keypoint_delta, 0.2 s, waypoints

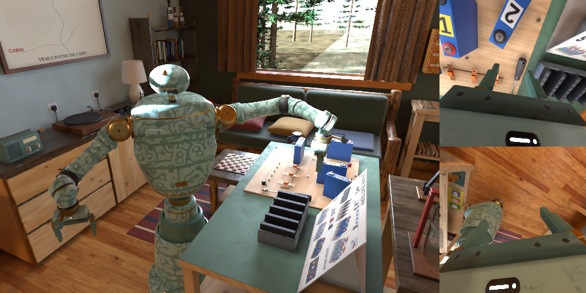R -554 752 875, -3 100 9, -97 0 -26, 110. L 430 624 1149, 0 100 0, -43 0 -90, 56. Base. Camera 802, -1 41 91, 100 2 0

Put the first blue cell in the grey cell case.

R500500500500500500500500500 L545498547500500500500499500 B500500500
